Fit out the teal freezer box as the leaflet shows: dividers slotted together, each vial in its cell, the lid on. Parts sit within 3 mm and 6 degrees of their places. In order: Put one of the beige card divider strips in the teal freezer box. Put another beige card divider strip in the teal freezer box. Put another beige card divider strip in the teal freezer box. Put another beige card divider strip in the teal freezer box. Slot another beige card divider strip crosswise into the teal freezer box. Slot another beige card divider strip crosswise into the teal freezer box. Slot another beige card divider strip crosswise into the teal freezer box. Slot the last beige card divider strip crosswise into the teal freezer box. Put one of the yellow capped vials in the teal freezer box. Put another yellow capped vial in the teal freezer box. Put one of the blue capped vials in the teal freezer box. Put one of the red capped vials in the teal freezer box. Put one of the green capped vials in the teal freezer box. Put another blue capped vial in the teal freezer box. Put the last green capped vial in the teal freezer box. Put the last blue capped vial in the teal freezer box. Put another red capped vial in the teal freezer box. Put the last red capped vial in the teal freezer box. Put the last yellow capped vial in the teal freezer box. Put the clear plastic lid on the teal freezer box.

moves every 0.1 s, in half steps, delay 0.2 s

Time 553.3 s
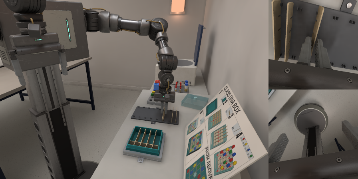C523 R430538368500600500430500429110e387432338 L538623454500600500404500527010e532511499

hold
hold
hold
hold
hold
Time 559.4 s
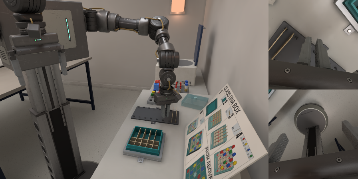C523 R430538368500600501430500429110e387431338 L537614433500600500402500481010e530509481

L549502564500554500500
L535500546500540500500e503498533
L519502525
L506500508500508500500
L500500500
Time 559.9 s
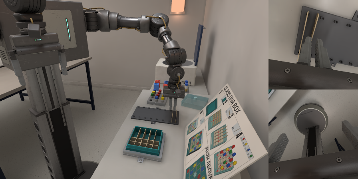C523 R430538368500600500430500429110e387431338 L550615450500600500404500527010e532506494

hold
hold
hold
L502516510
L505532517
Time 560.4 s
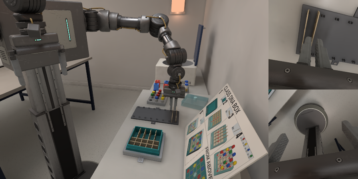C523 R430538368500600500430500429110e387431338 L550615450500600500404500527010e532506494

L504542516
L502538506
L498524501
hold
hold
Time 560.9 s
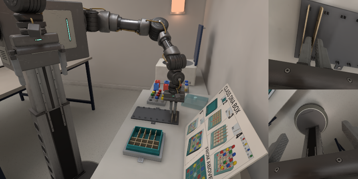C523 R430538368500600500430500429110e387431338 L551623452499600500404500527010e532511494

L500498500499498498490
hold
L501500502500500500500
hold
hold
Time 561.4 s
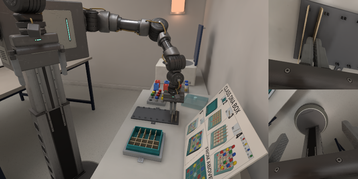C523 R430538368500600500430500429110e387431338 L550623452500600499404500527001e532511494

L500500500
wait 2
L500470500
L499442498
L497426493
L488434488502496499500
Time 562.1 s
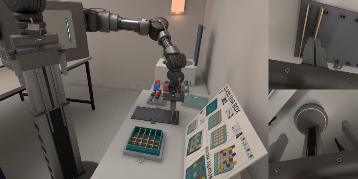C523 R430538368500600500430500429110e387431338 L551617452500600499404500527001e532507496

L476458473502476499500
L461486453501456502500
L449502435501440502500
L442506424500434500500
L439506422500432500500
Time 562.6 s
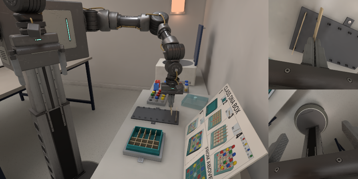C523 R430538368500600500430500429110e387431338 L545608445500600500400500506001e533503495

L434504421500430500500
L434504421500430500500
L436506420500430500500e481524428
L438506420498430501500e478520427
L438504420500432500500
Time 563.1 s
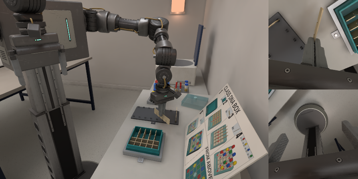C523 R430538368500600500430500429110e387431338 L529610425500600500415500448001e530510479

L436504420500430500500
L438504424500432500500
L450504437499444498500
L461504453500458500500
L479500476500478500500
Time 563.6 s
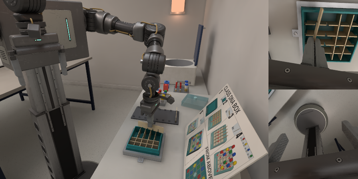C523 R430538368500600500430500429110e387431338 L513611405500600500460500408001e523516460

hold
L500500500
hold
hold
L502512499
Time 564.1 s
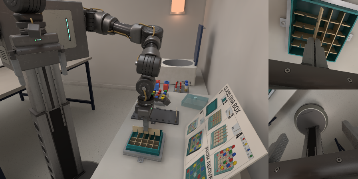C523 R430538368500600500430500429110e387431338 L509611400500600500473500404001e519518454

L503524501
L501534502
L500536500
L500538500
L500536500
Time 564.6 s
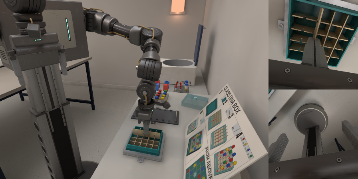C523 R430538368500600500430500429110e387431338 L509617400500600500473500404001e518521454

L500522500
hold
hold
hold
L500504500500500500510
L500504500500498500509
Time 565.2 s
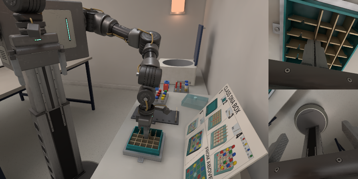C523 R430538368500600500430500429110e387431338 L509622400500600500473500404001e517525453

hold
hold
L500498500
hold
hold
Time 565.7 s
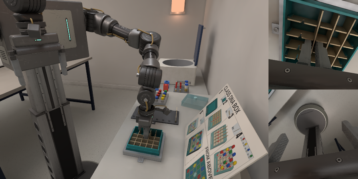C523 R430538368500600500430500429110e387431338 L509623400500600500474500404010e516525453

hold
hold
L500476500
L501452502500502500500
L507448506500508500500
L514460518500516500500
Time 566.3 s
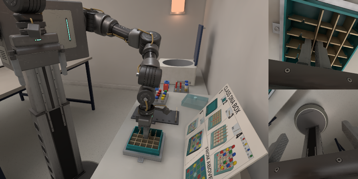C523 R430538368500600500430500429110e387431338 L509621400500600500474500404010e517524453

L533480536500532500500
L551494554500550500500
L563504567500560500500
L566504570500564500500
L566504570500566500500e526470556
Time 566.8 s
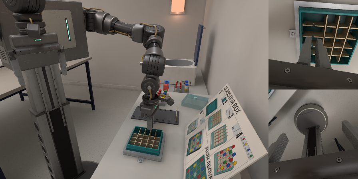C523 R430538368500600501430500429110e387431338 L517613408500600500448500415010e524516464

L566502570500566500500e523472560
L567502572500566500500e520476559
L564502571500566500500
L567502572500566500500
L567502572500566500500
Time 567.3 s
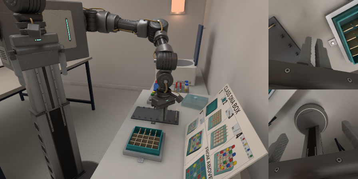C523 R430538368500600501430500429110e387431338 L534614427500600500409500458010e530510479

L567502572500566500500
L563502567500564500500
L551502554500554500500
L538502538500540500500
L520502522502520499500
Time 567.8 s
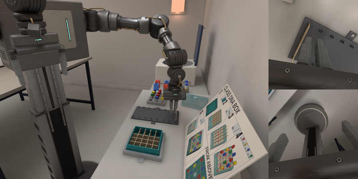C523 R430538368500600500430500429110e387431338 L550614443500600500400500509010e532507488

hold
L500498500
L499498498500500500500
hold
hold
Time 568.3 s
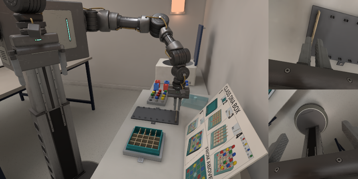C523 R430538368500600500430500429110e387431338 L555615449500600500404500527010e532506490

L502516510
L503532518
L503542516
L502540506
L500526500
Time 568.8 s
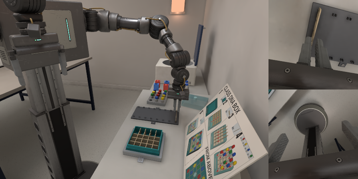C523 R430538368500600500430500429110e387431338 L555619451500600500404500527010e532508491

hold
hold
L498498501499502498490
hold
L500500500500500500500
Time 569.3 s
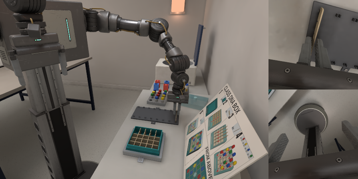C523 R430538368500600500430500429110e387431338 L556623451500600500404500527010e531512490

hold
hold
hold
L500472500
L500442500
L497426497
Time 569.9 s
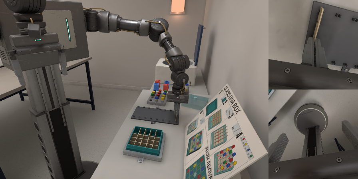C523 R430538368500600500430500429110e387431338 L556623451500600500404500527001e531512490

L487432490500496500500
L472458475500476500500
L459484459500454500500
L446502443501440502500
L439506437501434502500
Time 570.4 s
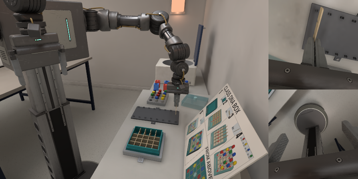C523 R430538368500600500430500429110e387431338 L552608448501600500401501516001e533503493

L433506433500432500500
L430504432500430500500
L430504432500430500500
L430506432498432501500
L432506431498432501500
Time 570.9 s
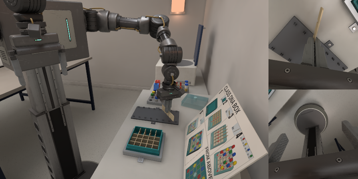C523 R430538368500600500430500429110e387431338 L538609433500600500407500464001e531507484

L433506433500432500500
L430504432500430500500
L434504435500432500500
L444502445500442500500
L459504459500458500500
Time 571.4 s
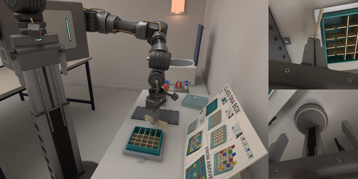C523 R430538368500600500430500429110e387431338 L520611415500600500444500417001e527515469

L477502477500476500500e488504477
Le495496489
hold
hold
hold
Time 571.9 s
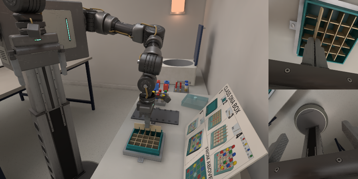C523 R430538368500600501430500429110e387431338 L511611406500600500473500404001e522518460

L498510501
L498524501
L500534500
L502538499
L501538502
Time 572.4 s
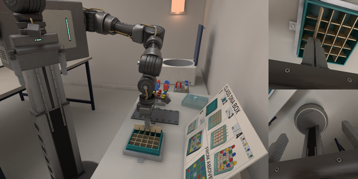C523 R430538368500600500430500429110e387431338 L511614406500600500473500404001e522519460

L499536503
L500522500
hold
hold
hold
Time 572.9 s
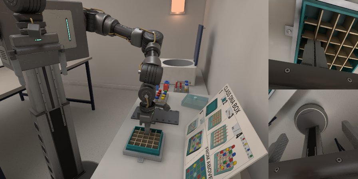C523 R430538368500600500430500429110e387431338 L511622406500600500473500404001e520524459

L500504500500500500510
L500504500500500500509
hold
hold
hold
hold
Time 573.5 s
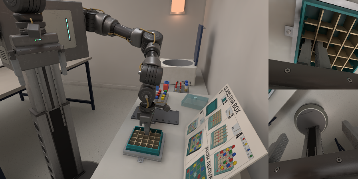C523 R430538368500600500430500429110e387431338 L511623406500600500473500404010e520525459

hold
hold
L500478500
L500456500
L500430500
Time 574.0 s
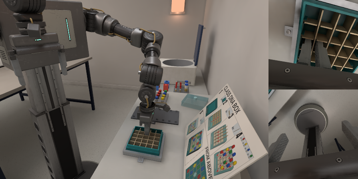C523 R430538368500600500430500429110e387431338 L511623406500600500473500404010e520525459

L498418501e518440506
L500428500e514434496
L500452500e508452499
L500478500e503478497
hold
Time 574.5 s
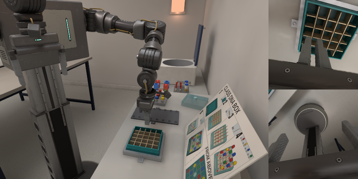C523 R430538368500600500430500429110e387431338 L511606406500600500473500404010e523513460

hold
hold
hold
B504500504
B514500516
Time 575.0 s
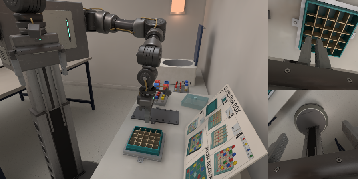C523 R430538368500600500430500429110e387431338 L511604406500600500473500404010e524510460

B528501534
R512504497 L509506501 B541502550
B550503561
R517504499 L512508502 B555503565
B555503565
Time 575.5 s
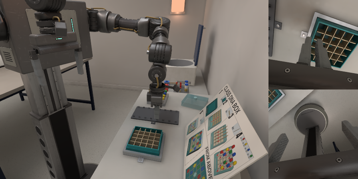C523 R449537366500600500439501421110e406431332 L526603413501600500484500401010e532510466

R495496504 B551503560
B540502550
B527501533
B513501515
R486496497 L490494498
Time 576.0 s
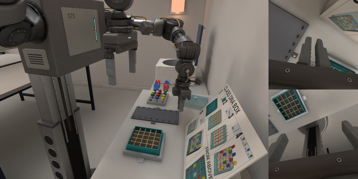C523 R492538368499600500457500410110e457432326 L556605431500600500506500400010e549510485

R486498497
hold
hold
hold
hold
